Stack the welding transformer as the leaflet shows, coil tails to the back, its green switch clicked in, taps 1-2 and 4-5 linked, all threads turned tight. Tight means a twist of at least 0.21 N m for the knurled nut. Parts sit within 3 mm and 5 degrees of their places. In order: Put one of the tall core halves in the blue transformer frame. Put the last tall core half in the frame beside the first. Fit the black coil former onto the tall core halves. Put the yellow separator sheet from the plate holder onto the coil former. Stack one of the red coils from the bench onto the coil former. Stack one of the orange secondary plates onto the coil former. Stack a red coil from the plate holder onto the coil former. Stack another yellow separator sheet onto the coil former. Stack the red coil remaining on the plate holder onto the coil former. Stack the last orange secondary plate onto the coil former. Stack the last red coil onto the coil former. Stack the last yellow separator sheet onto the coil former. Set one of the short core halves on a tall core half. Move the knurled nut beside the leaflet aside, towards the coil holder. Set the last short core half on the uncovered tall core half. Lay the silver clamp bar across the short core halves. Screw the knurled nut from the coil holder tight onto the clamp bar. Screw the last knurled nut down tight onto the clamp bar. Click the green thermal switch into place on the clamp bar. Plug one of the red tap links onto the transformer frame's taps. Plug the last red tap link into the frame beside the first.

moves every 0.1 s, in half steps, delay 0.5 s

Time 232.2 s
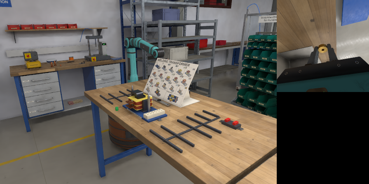C518 R551609674517595474583500555029

R364506477
R366508444
R375508426
R384514422
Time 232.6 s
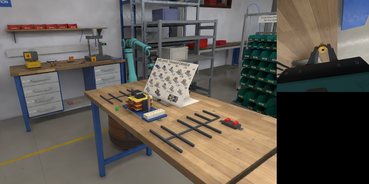C518 R535609693518595474583500555029

R405526435
R432538454
R461544474
R481542488
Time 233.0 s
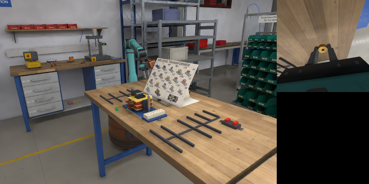C518 R513611686518595475583499555029

R493530495
hold
hold
hold
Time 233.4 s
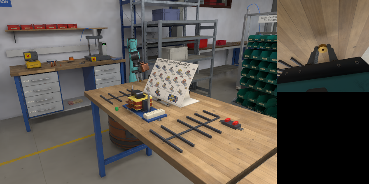C518 R500616677518595475583499555029

hold
hold
hold
R498498500
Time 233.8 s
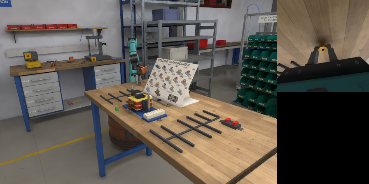C518 R499620677517595474583500555029

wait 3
R500502502
R500508502
R498512502
R498510502
R498506502
hold
hold
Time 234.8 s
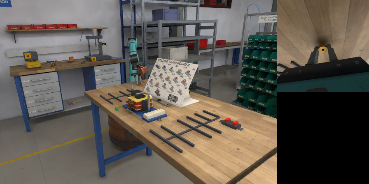C518 R499621676517595474583500555029

hold
R500498502500500500510
hold
hold
